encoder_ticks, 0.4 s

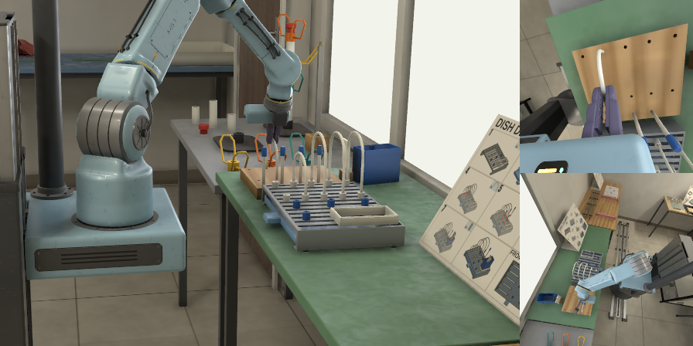R joints -56 42 -26 99 40 49 75, 471 401 92, -1 34 -94, 100 0 -1, 5. Torso joints 480. Base. Camera -33 -1624 538, 22 94 -25, 98 -22 2
1405,2531,1756,3172,2508,2604,2899,5,480,0,0,2048

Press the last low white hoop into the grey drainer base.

1397,2512,1741,3161,2474,2634,2919,0,480,0,0,2048
